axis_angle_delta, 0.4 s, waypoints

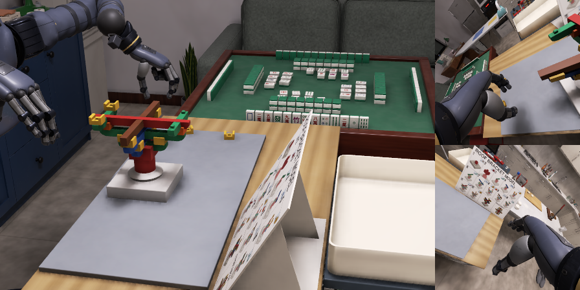R 424 -334 329, 0 0 -100, 100 0 0, 96, tips 15 -12 123, 21 106 124, 4 106 125, -13 107 122, -28 104 102. L 427 286 183, 3 1 -100, -95 -29 -3, 44, tips 15 -17 125, 24 -76 126, 6 -76 126, -10 -40 66, -21 -39 60. Camera 1033 -1199 743, -26 87 -41, 96 28 -2

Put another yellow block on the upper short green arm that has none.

right position: 0.0 0.0 0.0; rotation: -0.83 -0.48 -0.29 0.1
left position: 2.7 13.0 -9.4; rotation: 0.05 -0.07 1.00 7.6; gripper: 4.4; thumb: 0.0 0.1 0.0; index: 0.0 0.0 0.0; middle: 0.0 0.0 0.0; ring: 0.0 0.0 -0.1; little: 0.1 0.0 -0.1
